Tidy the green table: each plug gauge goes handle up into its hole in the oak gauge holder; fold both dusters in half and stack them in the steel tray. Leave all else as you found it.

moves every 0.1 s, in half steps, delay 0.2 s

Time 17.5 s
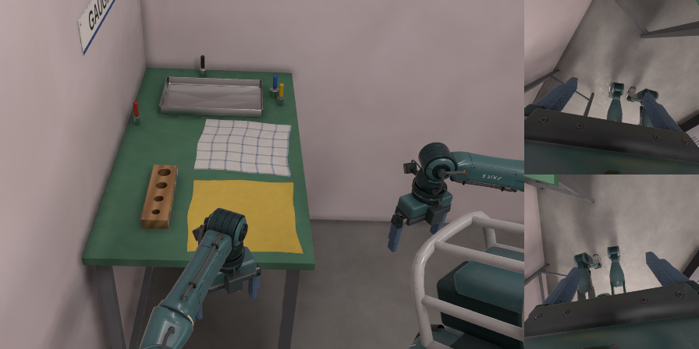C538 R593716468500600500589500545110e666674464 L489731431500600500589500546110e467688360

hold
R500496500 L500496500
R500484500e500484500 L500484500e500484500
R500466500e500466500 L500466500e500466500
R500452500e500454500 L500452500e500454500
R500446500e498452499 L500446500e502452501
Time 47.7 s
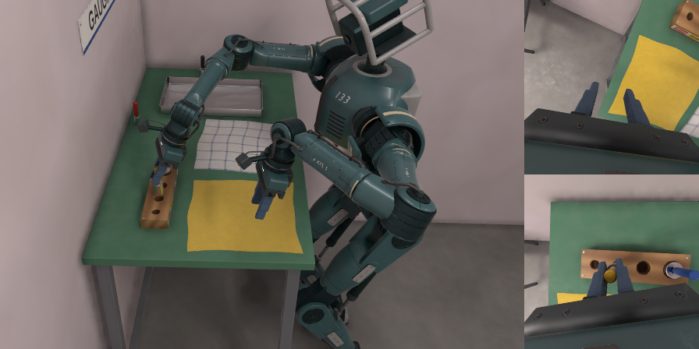C538 R435740543459591488473500596015e487676617 L505716489474596496483500598044e575674443

R499526504
R500522500
R500524500
R500528500
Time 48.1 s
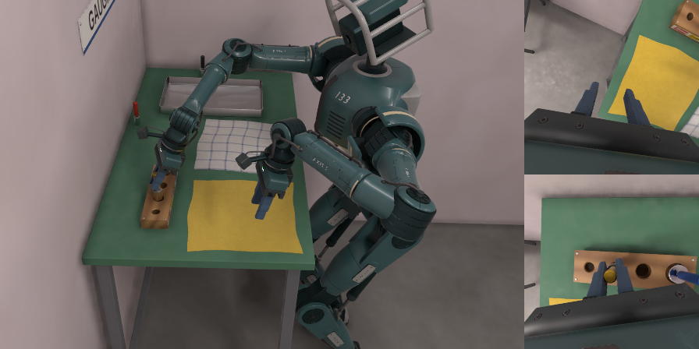C538 R433746544459591488473500596015e487679617 L505717489474596496483500598044e575674443

R500526500
R500514500
R500504500
hold
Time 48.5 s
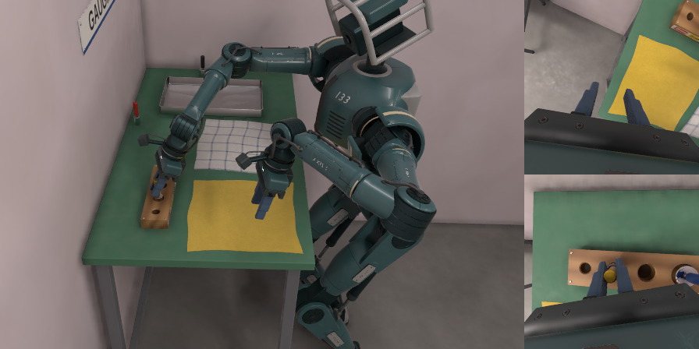C538 R434751544459591488473500596015e487682617 L505716489474596496483500598044e575674443

hold
R500502500500500500523
hold
hold
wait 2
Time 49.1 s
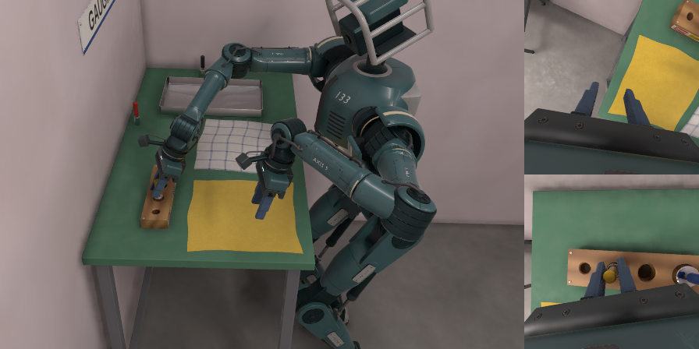C538 R434752544459591488473500596025e487682617 L505717489474596496483500598044e575674443

hold
R500486500
R500460500
R500428500
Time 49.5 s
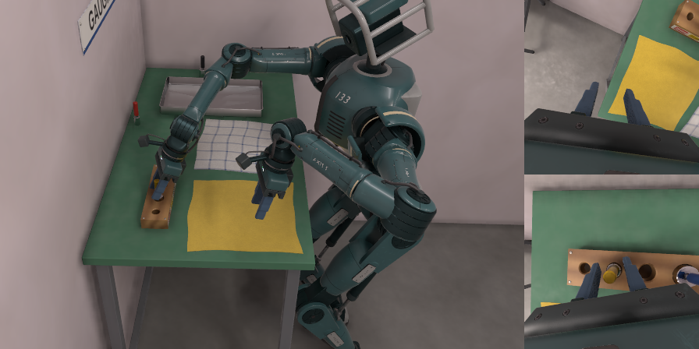C538 R434752544459591488473500596038e487682617 L505716489474596496483500598044e575674443

R500404500
R502404520500504500500
R505420550501512498500
R506450584501518498500
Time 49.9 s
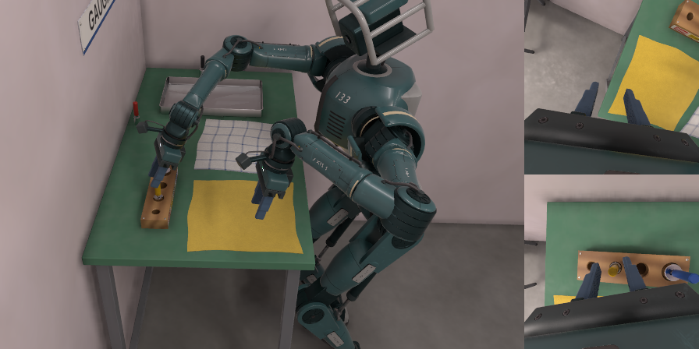C538 R433738545459590488473500596038e487676618 L505716489474596496483500598044e575674443

R510480604499524497500e505468588
R511500615499526497500
R510506617501526498500
R509508619501528498503
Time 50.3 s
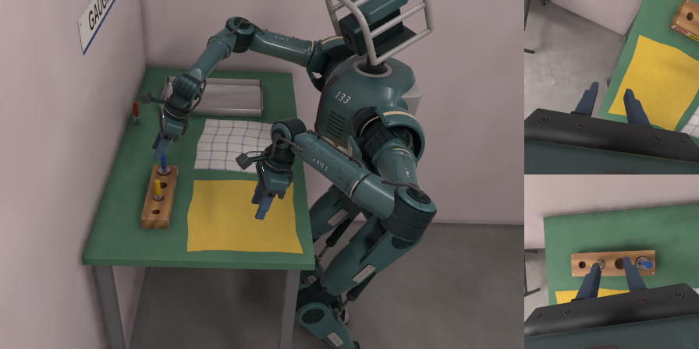C538 R435726560459591493485501599038e488667632 L505717489474596496483500598044e575674443

R509508619501528498500
R509506619499526497500
R510506617499526497500
R510506617501528498500e536496577
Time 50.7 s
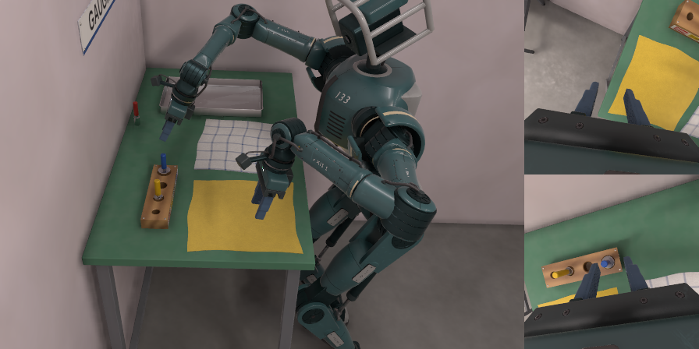C538 R437727585459591501504501600041e491665652 L505717489474596496483500598044e575674443

R511506615501526498500
R512504618501526498500
R512506618501526498500
R510504617499526497500
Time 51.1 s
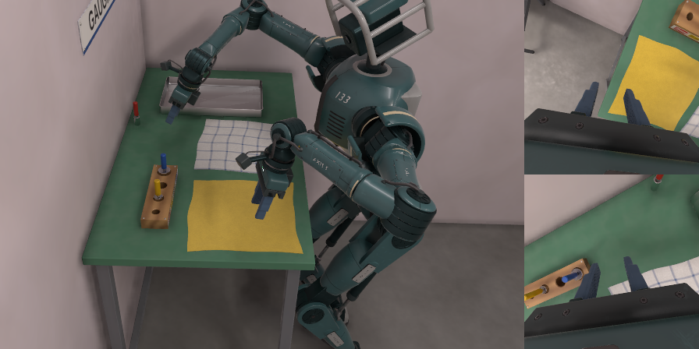C538 R439729610461592508524502597041e499665670 L505716489474596496483500598044e575674443

R510506617499528497500
R510506617501528498503
R513506616501526498500e551518550
R512504618501526498500e552518547
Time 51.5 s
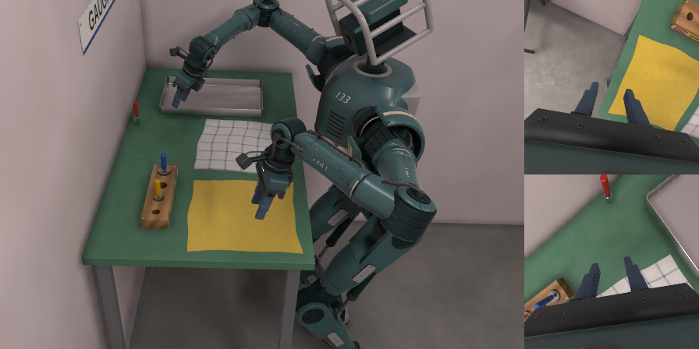C538 R442730635464592514542503591041e509670685 L505717489474596496483500598044e575674443

R512504618501526498500e551520542
R510504617501528498500e549524537
R511504615499526497500e546524532
R511504615499526497500e542522526
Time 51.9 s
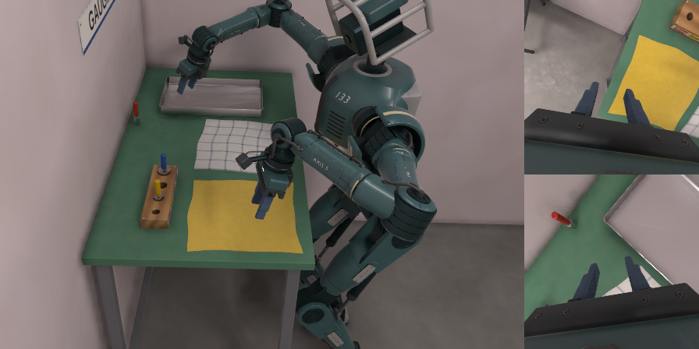C538 R444731660469593521559502581044e521674695 L505716489474596496483500598044e575674443

R513504616500526500500e541522524
R513506616500528500500e534516518
R512506618501528498500
R511504615501526498500
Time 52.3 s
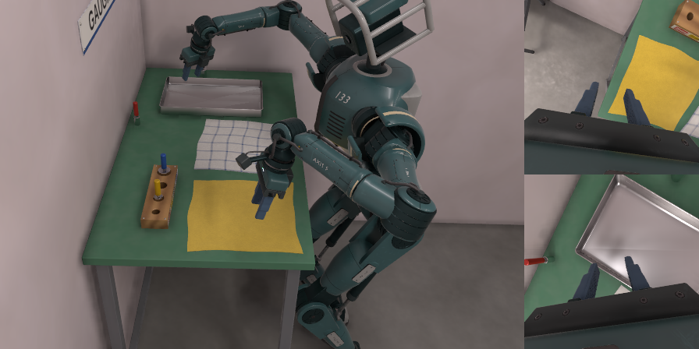C538 R447732685474593525573502568044e530679701 L505716489474596496483500598044e575674443

R513504616501526498500
R513506616501526498500
R513506616501526498500
R511504613500526500500
